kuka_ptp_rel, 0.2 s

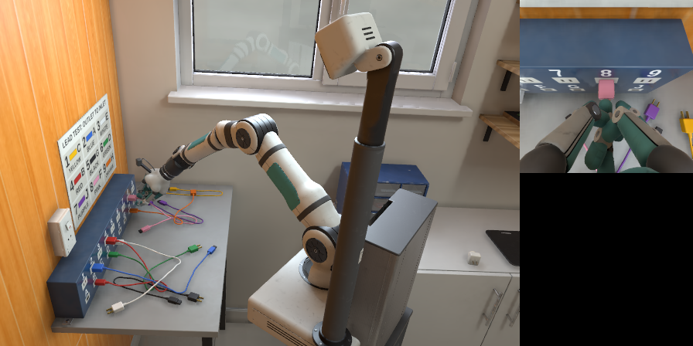R joints 8 49 78 61 35 52, 836 21 94, 56 43 -71, -10 -82 -57, 22, tips 0 24 108, -23 9 82, 14 20 147, 4 -7 129, -23 -7 147. Torso joints 672. Base. Camera -285 824 944, 51 -71 -48, -80 -60 5

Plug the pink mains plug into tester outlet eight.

PTP_REL {A1 0.52, A2 -1.80, A3 1.21, A4 -0.81, A5 1.01, A6 0.24}
GRIP(28.3)
